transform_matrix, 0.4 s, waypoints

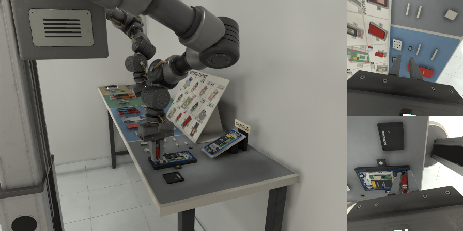R 277 11 42, 0 0 -100, -97 -25 0, 15. L 338 348 133, 35 5 -94, -94 1 -35, 22. Base. Camera 106 -773 430, 27 92 -29, 96 -28 0
right matrix: 0.251 -0.968 0.003 0.277 -0.968 -0.251 0.002 0.011 -0.001 -0.003 -1.000 0.042; gripper: 0.015
left matrix: 0.008 -0.938 0.346 0.338 -0.999 0.011 0.052 0.348 -0.053 -0.346 -0.937 0.133; gripper: 0.022
base: 0.000 0.000 0.000

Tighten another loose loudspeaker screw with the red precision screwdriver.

right matrix: 0.957 -0.288 0.003 0.278 -0.288 -0.957 -0.001 0.011 0.003 0.000 -1.000 0.042; gripper: 0.000
